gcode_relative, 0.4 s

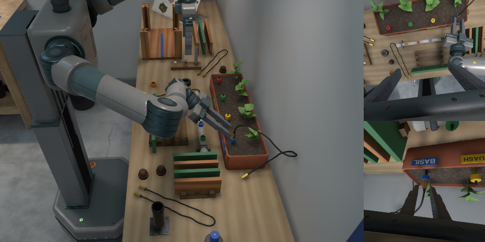R 667 -264 160, 76 -29 -58, 36 93 0, 31. L 520 -56 437, 0 0 -100, 0 -100 0, 128. Base. Camera 438 -1171 1055, 4 73 -68, 100 -6 0

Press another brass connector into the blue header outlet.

T1 G91 G1 X10.4 Y-26.6 Z24.4 A5.1 B9.1 C11.0 S33.9
